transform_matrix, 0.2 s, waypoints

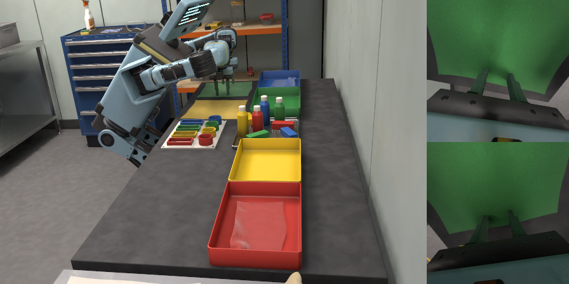R 413 -77 15, 1 -1 -100, 100 -3 1, 42. L 416 122 16, 1 1 -100, -100 3 -1, 42. Base. Camera 711 -2056 618, -17 90 -39, 99 15 -8
right matrix: 0.030 0.999 0.012 0.413 1.000 -0.030 -0.006 -0.077 -0.006 0.012 -1.000 0.015; gripper: 0.042
left matrix: -0.026 -1.000 0.006 0.416 -1.000 0.026 0.009 0.122 -0.009 -0.005 -1.000 0.016; gripper: 0.042
base: 0.000 0.000 0.000

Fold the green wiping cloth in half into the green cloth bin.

right matrix: 0.029 0.999 0.012 0.413 1.000 -0.029 -0.005 -0.077 -0.005 0.013 -1.000 0.010
left matrix: -0.026 -1.000 0.006 0.416 -1.000 0.026 0.009 0.123 -0.009 -0.006 -1.000 0.011
base: 0.000 -0.001 -0.001
